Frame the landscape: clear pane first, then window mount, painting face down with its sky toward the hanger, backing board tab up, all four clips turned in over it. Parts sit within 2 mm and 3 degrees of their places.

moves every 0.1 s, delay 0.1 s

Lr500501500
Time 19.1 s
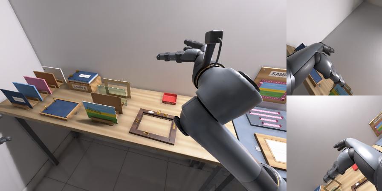C538 R520537346437513576577497564096t517487622i529606624m506607625r482607621e581602265 L378590319569489571570534437096t517513622i529394624m506393625r482393621e415606201 E518539

R500499500t500506502i499494501m500494500r501494500 Lt500495502i499506501m500506500r501506500
Rt500511502i499489501m500488500r501488500 L500499500t500489502i499511501m500512500r501512500
R500499500t500511501i499489501m500488500r501488500 L500498500i499511501m500512500r501512500
Rt500512500i499488500m500488500r501489500 Lt500489500i499512500m500512500r501512500
Rt500510500i499488500m500488500r501488500 Lt500490500i499512500m500512500r501512500
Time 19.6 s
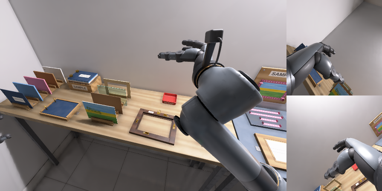C538 R520537346437513576577497564080t517498624i528595625m506595625r483595621e581602266 L378589319569489571570534437081t517502624i528405625m506405625r483405621e415606201 E518539

Rt500511500i499489500m500488500r501488500 Lt500490500i499511500m500512500r501512500
Rt500513500i499489500m500488500r501488500 Lt500488500i499511500m500512500r501512500
Rt500511500i499488500m500488500r501488500 Lt500489500i499512500m500512500r501512500 B500500502
Rt500510500i499488500m500488500r501488500 Lt500490500i499512500m500512500r501512500 B500500510
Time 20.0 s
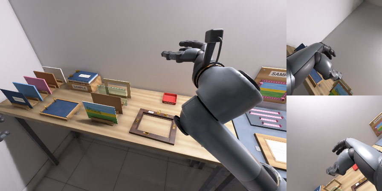C538 R520537346437513576577497564052t517512624i527580625m506581625r484581621e581602266 L378589319569489571570534437054t517490624i527420625m506419625r484420621e415606201 E518539

Rt500509500i499489500m500488500r501488500 Lt500491500i499511500m500512500r501511500 B500500523
Rt500509500i499494500m500495500r500495500 L499500499t500491500i499506500m500505500r500505500 B500500538
R498499500t500505500i500498500r500496500 Lt500494500i500502500r500504500 B500500551
Rt500505499i500495499m500497499 L498501499t500494499i500505499m500503499 B500500560
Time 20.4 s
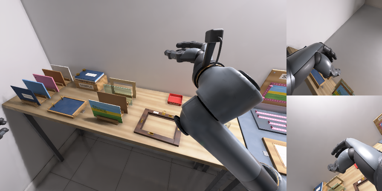C538 R520537346437513576576497564030t517523624i525569625m506569625r485569621e580602268 L378589319569489571570534437031t517479624i525431625m506431625r485431621e415606199 E518539

Rt500501500i500498500m500498500 Lt500499500i500501500m500501500 B500500567
R499500500t500504499i500497499 L500500499t500498500i500502500 B500500571
Rt501513497i500494498m500497499 Lt501488497i500506498m500503499 B500500574
Rt500501500i500501500m500499500 Lt500499500i500500499m500501500 B500500574
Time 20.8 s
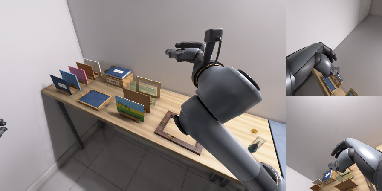C538 R519537346437513576577497564024t517526623i525565624m506568625r486567621e579602268 L378590318569489571570534437026t517476624i525434625m506432625r486433621e415606198 E518539

Lt499500500i500498500 B500500572
Lt499504501 B500500567
B500500559
B500500548
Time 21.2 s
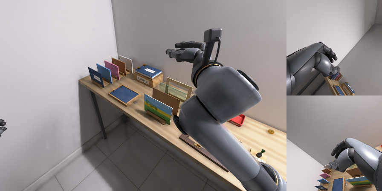C538 R519537346437513576577497564023t517527623i525567624m506567624r486567621e580602268 L378590318569489571570534437023t517473623i525433624m506433624r486433621e415606199 E518539

R502500499 B500500537
L501499501 B500500524
B500500511
R502500500 L502499501 B508500501
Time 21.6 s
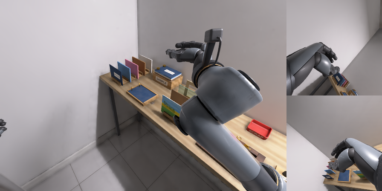C538 R520537346437513576577497564024t517527623i525567624m506567625r486567621e581602266 L378590319569489571570534437024t517473623i525433624m506433624r486433621e415606201 E518539

L502500501 B522500498
B535500497
B539500498
B533500498
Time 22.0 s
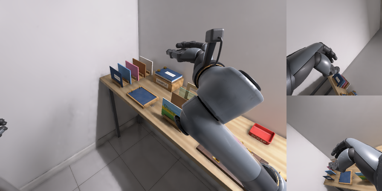C538 R520537346437513576577496564024t517527623i525567624m506567625r486567621e582602268 L378589319569489571570534437024t517473623i525433624m506433624r486433621e416606204 E518539

B519500499
B505500493
B499500480
B498500461
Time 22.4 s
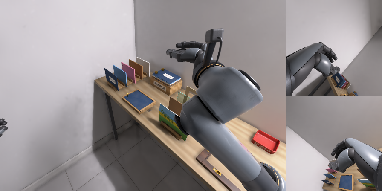C539 R520537346436513576576497564024t517527623i525567624m506567625r486567621e582602264 L378590319569489571570534437024t517473623i525433624m506433624r486433621e415606201 E518539

R503502503 L502500503 B499500445
L504500506 B500500437
R503501501 B501500438
B500500445
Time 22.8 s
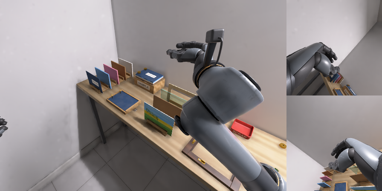C539 R520537346437513576577497564024t517526623i525567624m506567625r486567621e582602263 L378589319569489571570534437024t517473623i525433624m506433624r486433621e414606202 E518539

R499498497 B500500457
R498499499 B500500473
L498501500
R498501502 L498501499
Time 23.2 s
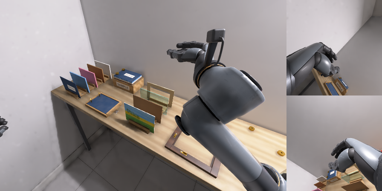C538 R520537346437513576576497564024t517526623i525567624m506567625r486567621e581602266 L378589319569489571570534437024t517473623i525433624m506433624r486433621e415606201 E518539

hold
R499499499
hold
hold
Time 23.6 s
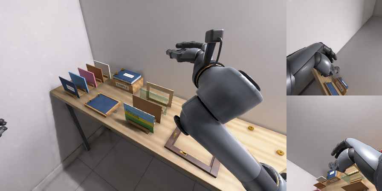C538 R520537346437513576577497564024t517526623i525567624m506567625r486567621e581602266 L378590319569489571570534437024t517473623i525433624m506433624r486433621e415606201 E518539

hold
E488504
E465512
E441520
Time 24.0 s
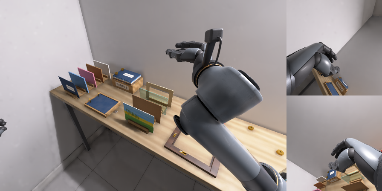C539 R517537347435513575575497566024t517526623i525567624m506567625r486567621e580602268 L376589316568489573572534439024t517473623i525433624m506433624r486433621e415606199 E516539

E432523
E445519
hold
hold
